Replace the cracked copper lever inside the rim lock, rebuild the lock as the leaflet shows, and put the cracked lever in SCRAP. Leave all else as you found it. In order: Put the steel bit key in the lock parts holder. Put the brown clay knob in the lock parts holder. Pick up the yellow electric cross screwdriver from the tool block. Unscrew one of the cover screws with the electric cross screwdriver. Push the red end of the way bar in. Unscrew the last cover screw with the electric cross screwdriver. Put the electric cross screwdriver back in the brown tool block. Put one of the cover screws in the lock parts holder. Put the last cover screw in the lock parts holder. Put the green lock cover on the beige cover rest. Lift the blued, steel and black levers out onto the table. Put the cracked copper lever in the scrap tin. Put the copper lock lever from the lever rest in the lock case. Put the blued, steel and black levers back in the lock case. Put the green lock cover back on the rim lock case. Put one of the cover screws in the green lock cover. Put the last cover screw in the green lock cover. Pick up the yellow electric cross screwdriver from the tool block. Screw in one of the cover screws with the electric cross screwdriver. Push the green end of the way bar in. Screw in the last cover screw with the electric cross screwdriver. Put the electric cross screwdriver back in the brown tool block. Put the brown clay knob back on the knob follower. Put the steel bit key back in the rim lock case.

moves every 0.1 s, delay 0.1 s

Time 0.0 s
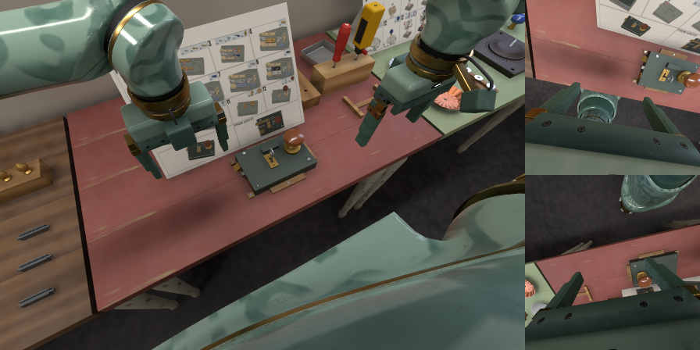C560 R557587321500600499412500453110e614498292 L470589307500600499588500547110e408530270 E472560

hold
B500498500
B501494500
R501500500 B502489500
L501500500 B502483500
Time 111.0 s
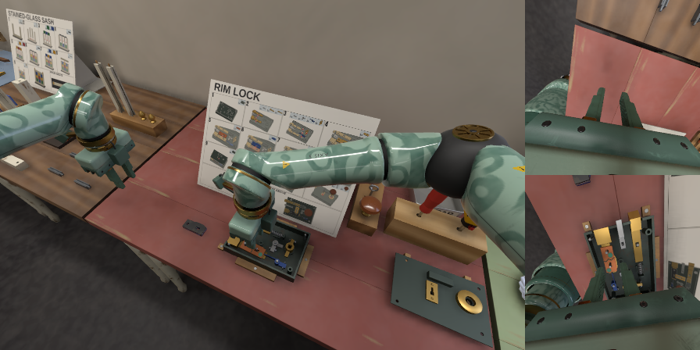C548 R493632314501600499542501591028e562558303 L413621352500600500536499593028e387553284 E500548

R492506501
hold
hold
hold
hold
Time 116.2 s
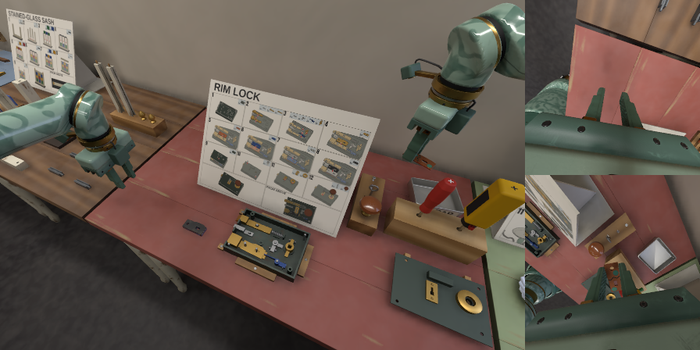C548 R583591342499600500576501565023e619531278 L413621352500600501536499593028e387553284 E500548

R543521513500505499500
R538532512501504499500
R535539511501504499500
R533541510501505499500
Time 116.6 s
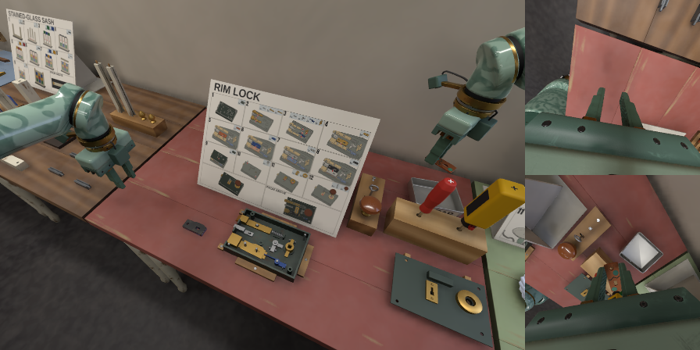C548 R599601347499600500580501560023e620535278 L413621352500600501536499593028e387553284 E500548

R531543510501504500500
R530543510501504500500
R528542509501504499500
R525540508501503499500
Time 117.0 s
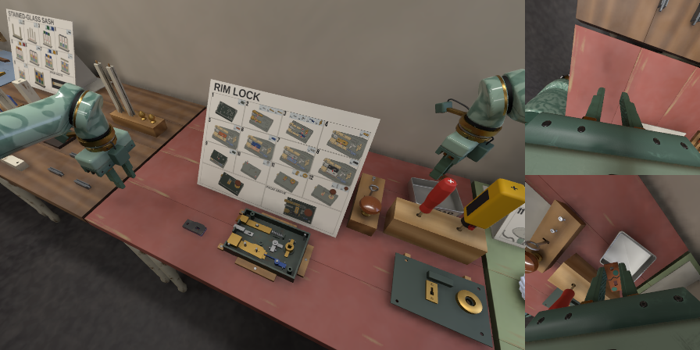C548 R613621351499600499584501554023e616546281 L413621352500600501536499593028e387553284 E500548

R519530506501502499500
R512520504
R504509502501501500500
R501503501
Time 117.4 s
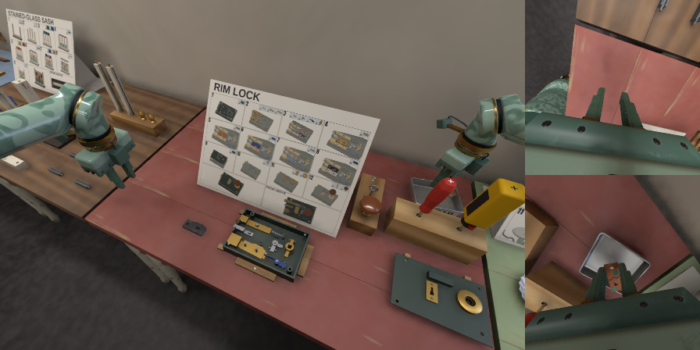C548 R619630353500600500585500552023e612552284 L413621351500600501536499593028e387553284 E500548

hold
hold
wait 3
R500504498
R500510497
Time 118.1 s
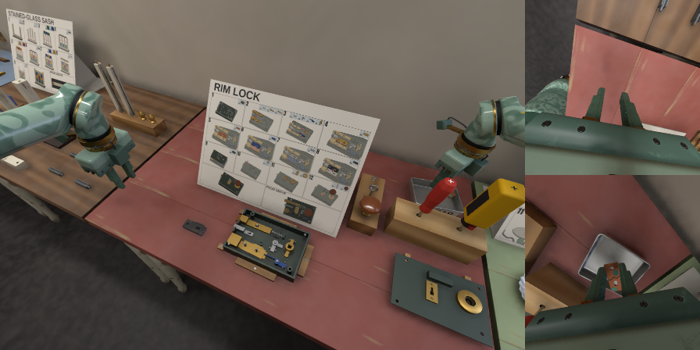C548 R619631353500600500585500552023e612553284 L413621352500600501536499593028e387553284 E500548

R501515497
R501516497500501500500
R500512498
R500507499
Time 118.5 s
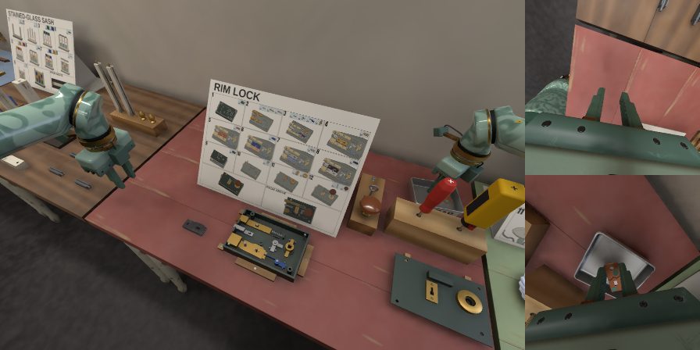C548 R620636352500600500586500551023e611556284 L413621352500600501536499593028e387553284 E500548

hold
hold
hold
hold
R500502500
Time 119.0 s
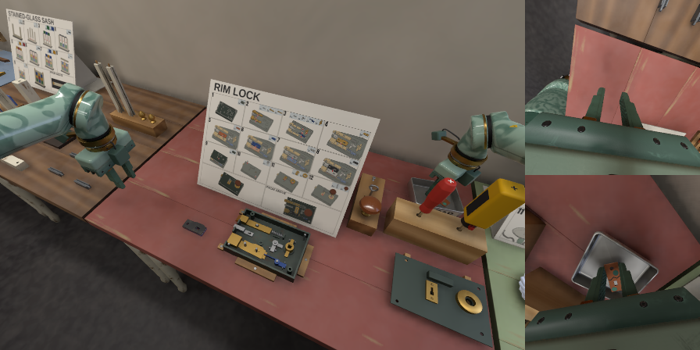C548 R620638352500600500586500551023e611557284 L413621352500600501536499593028e387553284 E500548

R500504500
R500505500
R500505499
R500505499
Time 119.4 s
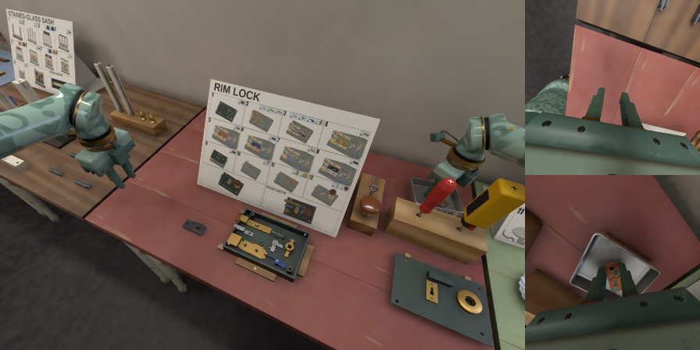C548 R619641352500600500586500551023e609558285 L413621352500600501536499593028e387553284 E500548

R500505499
R500505500
R500505500
R500504499
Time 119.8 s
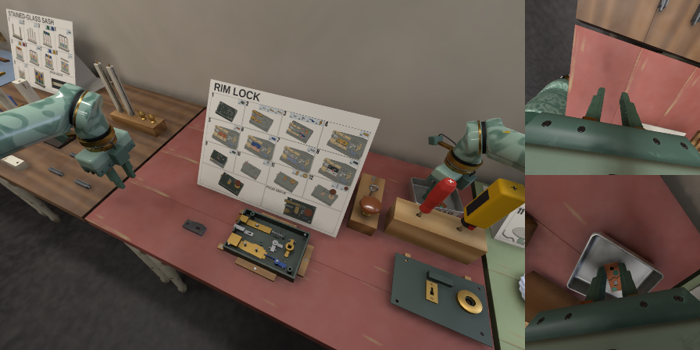C548 R620643352500600500586500551023e608560286 L413621352500600501536499593028e387553284 E500548

R500499499
hold
hold
hold
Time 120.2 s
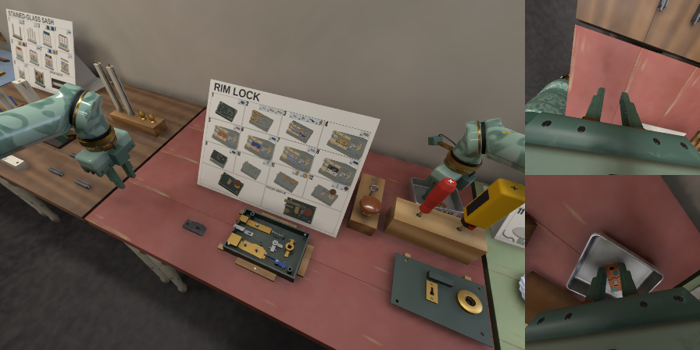C548 R620643352500600500586500551023e608559285 L413621351500600501536499593028e387553284 E500548

hold
hold
R500499500500500500510
R500499500500500500509
hold
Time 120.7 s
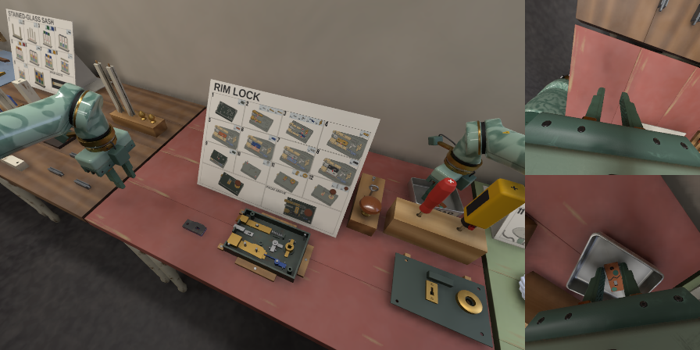C548 R620643352500600500586500551033e608559286 L413621352500600501536499593028e387553284 E500548

hold
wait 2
R500494499 L498496492500502500500
R500488499 L495493483500504500514
R499477499 L490488469500508500500
